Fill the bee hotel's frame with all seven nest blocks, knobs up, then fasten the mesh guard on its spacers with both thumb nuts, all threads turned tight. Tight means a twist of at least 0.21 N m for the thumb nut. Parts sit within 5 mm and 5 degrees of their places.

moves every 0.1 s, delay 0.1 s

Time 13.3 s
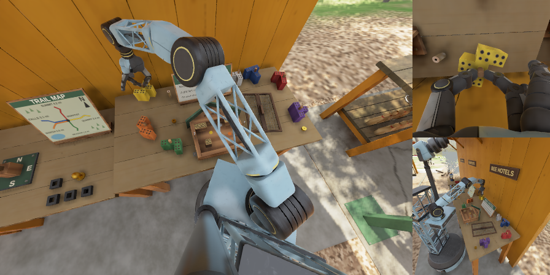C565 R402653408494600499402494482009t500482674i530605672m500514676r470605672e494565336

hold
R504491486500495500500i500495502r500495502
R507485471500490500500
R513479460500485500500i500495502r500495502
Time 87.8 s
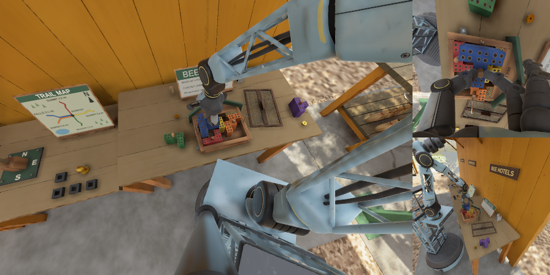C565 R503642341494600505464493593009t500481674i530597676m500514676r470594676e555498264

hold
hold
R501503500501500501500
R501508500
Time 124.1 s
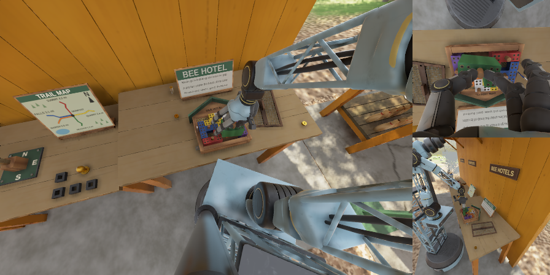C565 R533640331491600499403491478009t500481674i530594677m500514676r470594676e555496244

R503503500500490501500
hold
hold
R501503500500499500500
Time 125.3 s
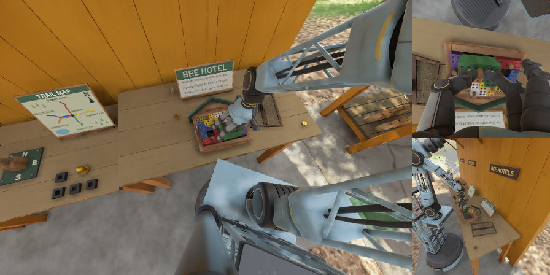C565 R534646331490599498407490465009t500481674i530594677m500513676r470594676e556496250

R500516500
R500524500
R500526499
R500524500
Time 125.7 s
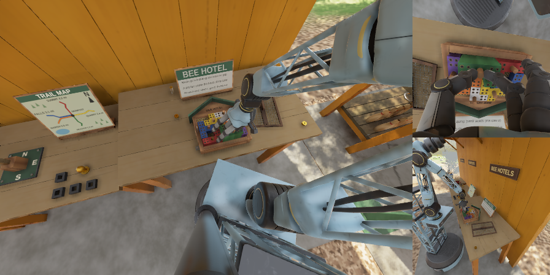C565 R534655331490599498407490465009t500481674i530594677m500513676r470594676e557497260

R500519500
R500513499
R500508499
R501504500
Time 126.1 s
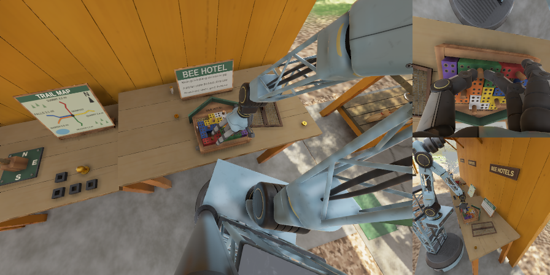C565 R534662330490599498407490465009t500481674i530594677m500513676r470594676e558498267

hold
hold
hold
Rt500516493m500474487
R500500500t500506498m500491496
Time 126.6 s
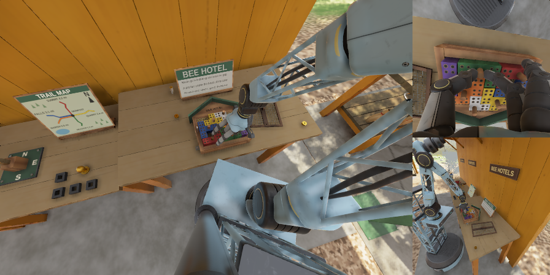C565 R534662331490599498407490465011t500481674i530594677m500514676r470594676e558498267

Rt500499500m500500501
Rm500501500
Rt500499500
Rt500499500m500500499
R500498500
R500488500t500495500i500502499m500504500r500502499
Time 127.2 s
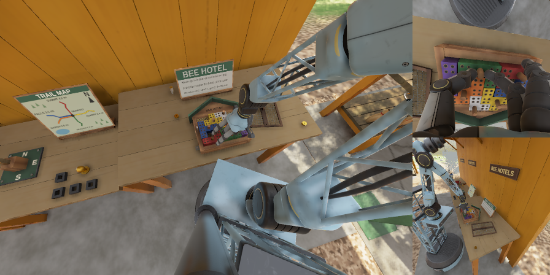C565 R534662330490599498407490465015t500479675i530594677m500516676r470594676e558498267

R500479500t500493501i500516491m500508501r500515492
R500484499t500493501i500523487m500509501r500520489
Rt500496501i500523485m500506501r500520488
Rt500499501i500515489r500516489
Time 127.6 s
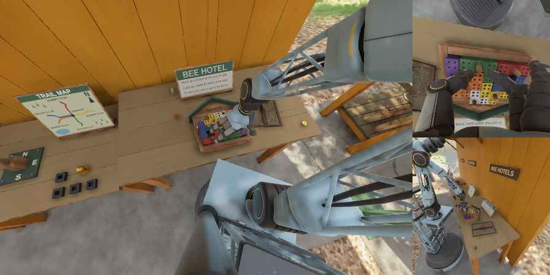C565 R534656330490599499407490465029t500472675i530616664m500524677r470613666e557497260

R500500500i500506495r500511491
Rm500501501
Rt500491503i500499500m500510503r500498501
Rt500470507i500490508m500530506r500487510
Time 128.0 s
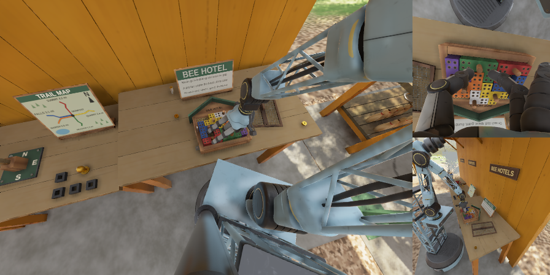C565 R534656330490599498407490465033t500471677i530620661m500527679r470622659e557497260

Rt500448504i500478514m500545504r500475517
Rt500444497i500482511m500553498r500472516
Rt500462494i500487507m500538494
Rt500479494i500489504m500522494
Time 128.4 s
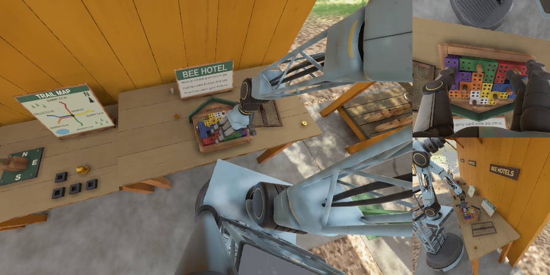C565 R534656331490599498407490465131t500422681i530600675m500577682r470597675e557497260

Rt500489496i500492503m500508497
Rr500499501
R499499501t500498499i500497501m500499500r500497501
R491494507501502500500t500504499i500494500m500494500r500493500
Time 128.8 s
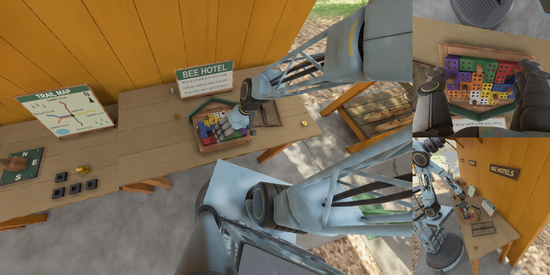C565 R534656331490599498407490465152t500408676i530591678m500590678r470591678e557497260

R481489514501505500500t500508500i500491500m500491500r500490500
R471489521502508500500t500510500i500490500m500490500r500490500
R464493527502510500500t500510500i500490500m500490500r500490500
R459496530503511500500t500509500i500490500m500490500r500490500
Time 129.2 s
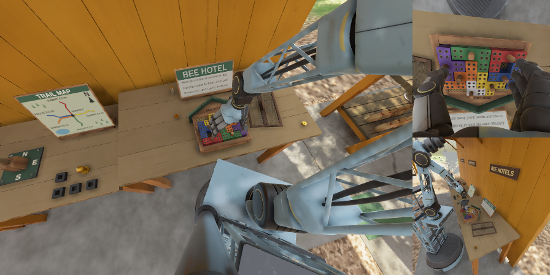C565 R523652339490600501404491475136t500418676i530578679m500577679r470578678e556498264

R458498532503511501500t500507500i500490500m500489500r500489500
R457499531503511501500t500506500i500490500m500489500r500489500
R458500531503511500500t500506500i500489500m500489500r500489500
R457500530503511500500t500507499i500489500m500489500r500489500
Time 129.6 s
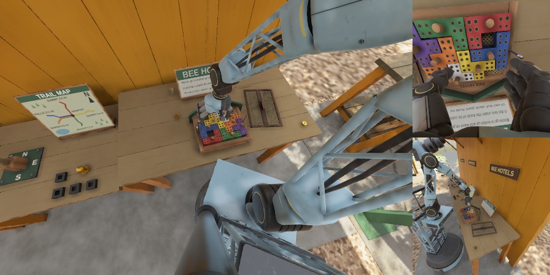C565 R507651350491599506401492490117t500425677i530568679m500566678r470566678e553500274

R457500530503511501500t500508499i500489500m500489500r500489500
R458500531503511500500t500509499i500489500m500489500r500488500
R459500531504511500500t500509500i500489500m500489500r500488500
R458500530504511500500t500510500i500489500m500489500r500488500
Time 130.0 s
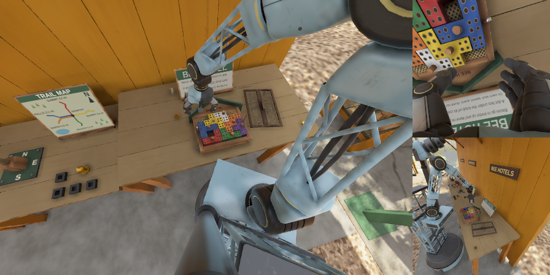C565 R488651363493599510400492506095t500434676i530554679m500553678r470553678e546504286

R458500530503511500500t500511500i500489500m500488500r500489500
R458500531503511500500t500511500i500488500m500488500r500488500
R458500532503511499500t500510500i500488500m500488500r500488500
R459500532504511499500t500510500i500488500m500488500r500488500
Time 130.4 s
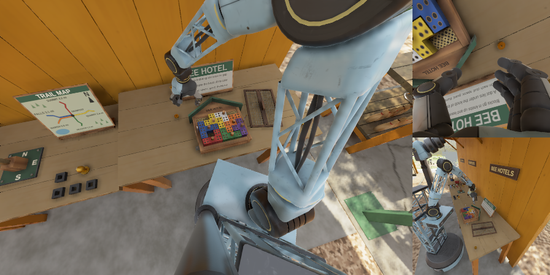C565 R470651376496599515403493522070t500446676i530541679m500539679r470539678e535510297

R460501533504512499500t500511500i500488500m500488500r500488500
R463501533503512499500t500512500i500494500m500494500r500495500
R466500532503511499500t500512500i500494500m500495500r500495500
R471501530503511499500t500512500i500496500
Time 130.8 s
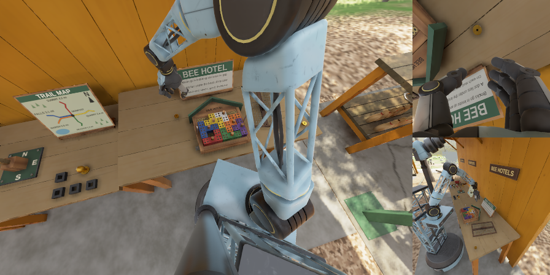C565 R454652390501598518408494539047t500458676i530529679m500528679r470528678e521519306

R476501529503510499500t500512500
R481502529503509499500t500503499i500497499m500498499r500498499
R485502529503509499500t500510497i500494498m500494498r500494498
R488502528503510499500t500503500i500499500m500500499r500501500
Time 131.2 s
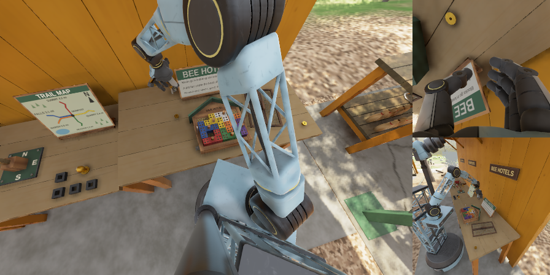C565 R444652403506598521415494552034t500468676i530525678m500525678r470525678e510528313

R491502530502510499500t500502500i500499500m500499500r500500501
R493503530502510499500t500507499i500498500m500498500r500498500
R495505530502510499500t500501500i500502500m500502500r500501500
R496511525502508499500t500501501m500502501
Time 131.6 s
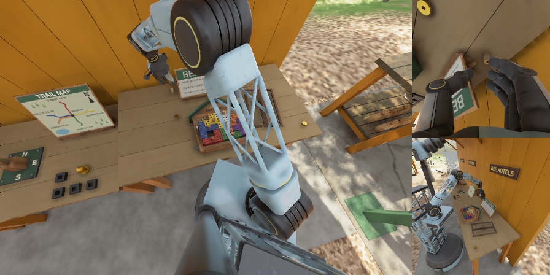C565 R440654415511597522423495564026t500473675i530523678m500522677r470523678e502538319

R497517521502507499500
R498522512
R499523504
R500515500501500500500
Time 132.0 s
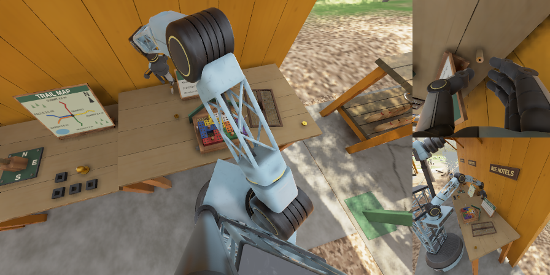C565 R439661423514597522429495570029t500473676i530525678m500525678r470525678e497548325

hold
hold
R501499499
R501501499
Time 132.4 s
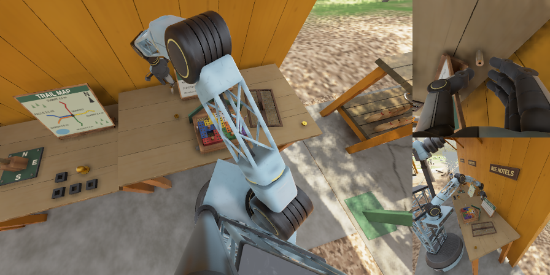C565 R439664423514596523429494570029t500473676i530525678m500525678r470525678e496550326

R500507499
R500513499
R500517499
R500516499
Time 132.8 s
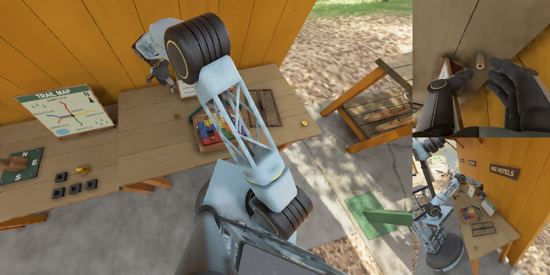C565 R439669422514596522429494570029t500473676i530525678m500525678r470525678e495551326

R500510499
hold
hold
hold
R500505500t500501500m500499500
